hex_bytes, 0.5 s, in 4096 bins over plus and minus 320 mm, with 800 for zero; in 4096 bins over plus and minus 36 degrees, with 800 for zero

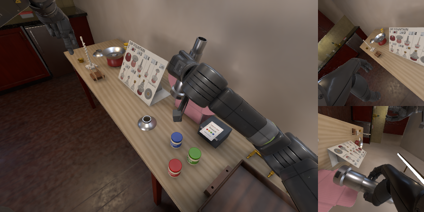R 97 271 441, 48 50 73, -77 -17 62, 39, tips 15 18 124, 24 73 125, 6 73 125, -10 43 56, -22 42 51. L -325 219 537, -2 100 0, 36 1 -93, 70, tips 15 -4 124, 24 -89 126, 6 -89 126, -10 -40 66, -21 -39 60. Base. Head 11 45. Camera 661, 0 71 71, 100 0 0

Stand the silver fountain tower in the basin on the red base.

8BE9D779F7E5689570BE38008008008008008008008008008008008008008008007FD80080080080080044D800800800800800800800800800800800800800800800800800800800800
